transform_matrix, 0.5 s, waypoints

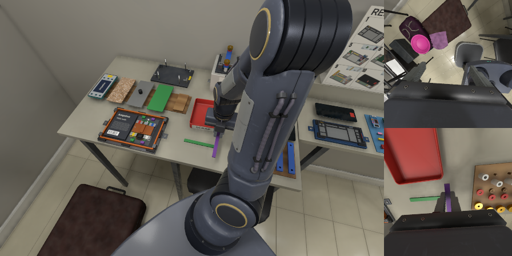R 288 -359 54, 0 1 -100, -77 -64 -1, 12. L 275 406 365, 0 0 -100, 0 -100 0, 110. Base. Head -36 56. Camera 29 -42 674, 46 -33 -83, -59 -81 0
right matrix: 0.640 -0.768 0.005 0.288 -0.768 -0.640 0.006 -0.359 -0.002 -0.008 -1.000 0.054; gripper: 0.012
left matrix: 1.000 0.000 -0.002 0.275 0.000 -1.000 -0.002 0.406 -0.002 0.002 -1.000 0.365; gripper: 0.110
base: 0.000 0.000 0.000
head: -0.631 0.970

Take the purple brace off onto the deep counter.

right matrix: 0.640 -0.768 0.000 0.273 -0.768 -0.640 0.002 -0.372 -0.001 -0.002 -1.000 0.013; gripper: 0.000
left matrix: 1.000 0.000 -0.001 0.276 0.000 -1.000 -0.001 0.406 -0.001 0.001 -1.000 0.365
